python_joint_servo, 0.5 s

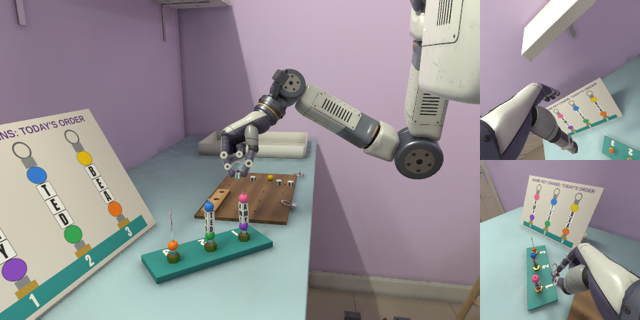R joints -4 13 4 124 43 -81 12, 441 -155 143, -7 52 -85, 99 15 0, 2, tips 15 36 125, 16 60 125, 7 45 65, -10 42 57, -22 41 52. L joints 101 10 -71 77 62 -97 61, 625 -18 495, 0 0 -100, -100 0 0, 96, tips 15 12 123, 21 -106 124, 4 -106 125, -13 -107 122, -28 -104 102. Torso joints 790. Camera 281 565 364, 21 -94 -26, -98 -21 -2
right.servo_j([-0.068, 0.228, 0.063, 2.160, 0.743, -1.406, 0.218])
right.gripper.move(0.002)
right.move_thumb(0.015, 0.036, 0.125)
right.move_index(0.016, 0.060, 0.125)
right.move_middle(0.007, 0.045, 0.065)
right.move_ring(-0.010, 0.042, 0.057)
right.move_little(-0.022, 0.041, 0.052)
left.servo_j([1.771, 0.174, -1.240, 1.336, 1.084, -1.689, 1.058])
left.gripper.move(0.096)
left.move_thumb(0.015, 0.012, 0.123)
left.move_index(0.021, -0.106, 0.124)
left.move_middle(0.004, -0.106, 0.125)
left.move_ring(-0.013, -0.107, 0.122)
left.move_little(-0.028, -0.104, 0.102)
torso.move(0.790)

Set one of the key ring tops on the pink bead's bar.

right.servo_j([-0.071, 0.258, 0.076, 2.008, 1.080, -1.300, 0.165])
right.gripper.move(0.000)
right.move_thumb(0.016, 0.043, 0.123)
right.move_index(0.016, 0.053, 0.123)
right.move_ring(-0.011, 0.043, 0.057)
right.move_little(-0.021, 0.041, 0.052)
left.servo_j([1.770, 0.175, -1.240, 1.337, 1.084, -1.688, 1.059])
